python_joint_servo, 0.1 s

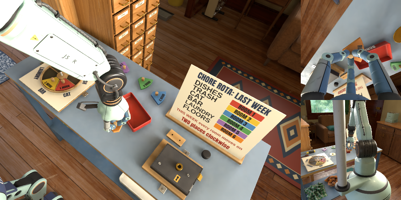R joints 22 30 108 4 35 -41, 423 -184 101, -1 -1 -100, 97 26 -1, 8, tips 0 -12 146, 10 6 146, -11 6 146. Torso joints 275. Base. Camera 216 -438 724, 48 29 -83, 62 -78 8
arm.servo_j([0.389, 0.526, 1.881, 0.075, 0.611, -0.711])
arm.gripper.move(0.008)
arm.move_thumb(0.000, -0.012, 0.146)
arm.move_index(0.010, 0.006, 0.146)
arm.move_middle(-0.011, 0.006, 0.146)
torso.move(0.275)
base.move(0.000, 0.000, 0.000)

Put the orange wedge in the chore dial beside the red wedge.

arm.servo_j([0.248, 0.506, 1.904, 0.045, 0.605, -0.171])
arm.gripper.move(0.000)
arm.move_thumb(0.000, -0.003, 0.141)
arm.move_index(-0.003, -0.002, 0.138)
arm.move_middle(0.001, -0.001, 0.139)
